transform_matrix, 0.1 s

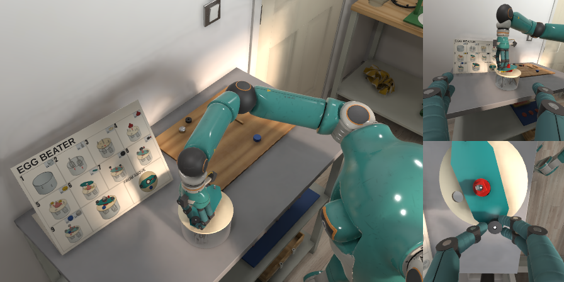R 524 -90 141, 0 0 -100, -69 73 0, 19, tips 0 -18 145, 12 16 147, -12 19 147. L 453 196 197, 36 -93 -7, -93 -37 0, 126, tips 0 75 145, 12 -74 147, -12 -74 147. Base. Camera 574 609 1170, -9 -69 -72, -99 14 0
right matrix: -0.727 -0.687 -0.003 0.524 -0.687 0.727 -0.001 -0.090 0.003 0.001 -1.000 0.141; gripper: 0.019; thumb: 0.000 -0.018 0.145; index: 0.012 0.016 0.147; middle: -0.012 0.019 0.147
left matrix: 0.024 -0.931 0.365 0.453 -0.065 -0.365 -0.929 0.196 0.998 -0.002 -0.070 0.197; gripper: 0.126; thumb: 0.000 0.075 0.145; index: 0.012 -0.074 0.147; middle: -0.012 -0.074 0.147
base: 0.000 0.000 0.000

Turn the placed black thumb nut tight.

right matrix: -0.532 -0.847 -0.003 0.526 -0.847 0.532 -0.002 -0.088 0.003 0.001 -1.000 0.141; gripper: 0.027; thumb: 0.000 -0.024 0.145; index: 0.012 0.023 0.147; middle: -0.012 0.024 0.147
left matrix: 0.024 -0.931 0.365 0.454 -0.065 -0.365 -0.929 0.196 0.998 -0.002 -0.070 0.197
